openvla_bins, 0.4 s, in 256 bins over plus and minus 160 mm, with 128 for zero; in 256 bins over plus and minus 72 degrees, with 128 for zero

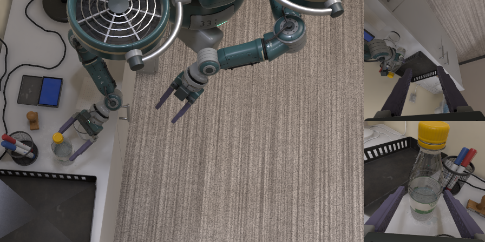R -376 83 1804, -71 66 24, -61 -75 24, 80. L -42 -26 1628, -49 57 66, 75 66 -2, 50. Camera 1844, 6 -35 -94

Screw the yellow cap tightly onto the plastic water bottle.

160 96 109 128 128 128 255 128 128 128 128 128 128 161
